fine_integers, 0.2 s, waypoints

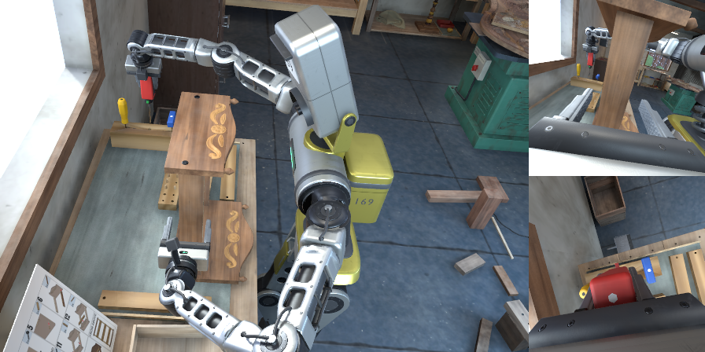R 558 -561 261, -3 -36 -93, -100 6 1, 42. L 353 112 297, -2 -100 0, -100 2 0, 82. Base. Camera 282 883 1166, -9 -74 -67, -99 2 11
55808,-56135,26067,19499,-20755,3579,4185,35260,11161,29673,11990,-12204,11916,8183,0,0,0

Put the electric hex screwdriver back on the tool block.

55859,-55917,26066,19493,-20764,3586,3178,35243,11183,29681,11987,-12204,11920,8183,-14,2,-2
